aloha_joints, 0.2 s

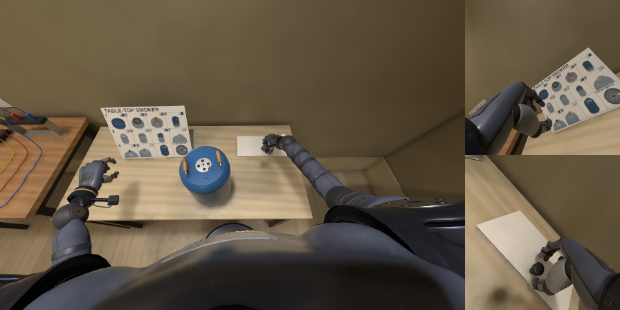R joints 15 26 -23 68 26 -38 7, 561 -299 53, 0 0 -100, 100 9 0, 43, tips 15 18 125, 24 76 125, 7 76 125, -10 40 66, -21 39 60. L joints -24 19 25 114 54 -29 -29, 458 407 261, 58 0 -82, -82 0 -58, 17, tips 16 -25 124, 15 -69 125, 7 -44 74, -10 -40 65, -21 -40 59. Torso joints 889. Base. Head -10 60. Camera 116 -11 823, 49 -9 -87, -17 -98 0
[-0.416, 0.329, 0.436, 1.985, 0.947, -0.499, -0.508, 0.17, 0.016, -0.025, 0.124, 0.015, -0.069, 0.125, 0.007, -0.044, 0.074, -0.010, -0.040, 0.065, -0.021, -0.040, 0.059, 0.263, 0.456, -0.406, 1.191, 0.451, -0.670, 0.129, 0.45, 0.015, 0.018, 0.125, 0.024, 0.076, 0.125, 0.007, 0.076, 0.125, -0.010, 0.040, 0.066, -0.021, 0.039, 0.060, 0.889, 0.000, 0.000, 0.000, -0.174, 1.048]

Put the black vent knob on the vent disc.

[-0.417, 0.329, 0.436, 1.986, 0.948, -0.499, -0.509, 0.17, 0.015, -0.024, 0.124, 0.015, -0.069, 0.125, 0.007, -0.044, 0.074, -0.010, -0.040, 0.065, -0.021, -0.040, 0.059, 0.270, 0.443, -0.412, 1.149, 0.452, -0.637, 0.117, 0.45, 0.015, 0.018, 0.125, 0.023, 0.077, 0.125, 0.006, 0.077, 0.125, -0.010, 0.040, 0.067, -0.021, 0.039, 0.060, 0.889, 0.000, 0.000, 0.000, -0.172, 1.045]
